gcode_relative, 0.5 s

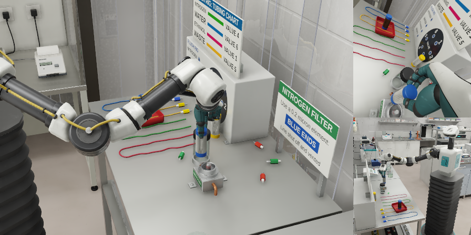R 485 -518 173, 0 1 -100, 79 61 0, 25, tips 15 27 124, 24 67 125, 6 67 125, -10 43 56, -22 42 51. Base. Camera -372 -1217 865, 63 59 -51, 68 -73 0

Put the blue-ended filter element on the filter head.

G91 G1 X-3.0 Y-32.1 Z-5.2 A-0.3 B-0.2 C-1.6 S10.5
